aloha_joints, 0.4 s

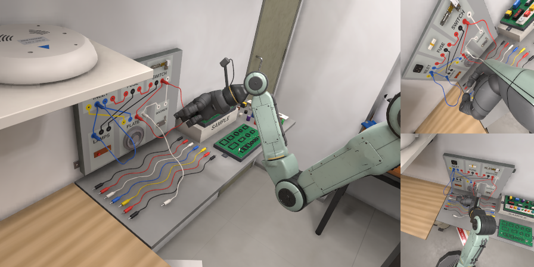R joints -26 20 123 37 -100 88, 485 402 296, -31 90 -29, 77 6 -64, 9, tips 22 36 129, 23 77 131, 8 52 89, -13 49 80. Torso joints 732. Base. Camera -302 610 790, 78 -29 -55, -26 -96 13
[-0.448, 0.353, 2.145, 0.647, -1.753, 1.534, 0.08, 0.022, 0.036, 0.129, 0.023, 0.077, 0.131, 0.008, 0.052, 0.089, -0.013, 0.049, 0.080, 0.732, 0.000, 0.000, 0.000]

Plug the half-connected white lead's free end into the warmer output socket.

[-0.449, 0.233, 2.158, 0.650, -1.660, 0.944, 0.08, 0.022, 0.036, 0.129, 0.023, 0.077, 0.131, 0.008, 0.052, 0.089, -0.013, 0.048, 0.079, 0.732, 0.000, 0.000, 0.000]
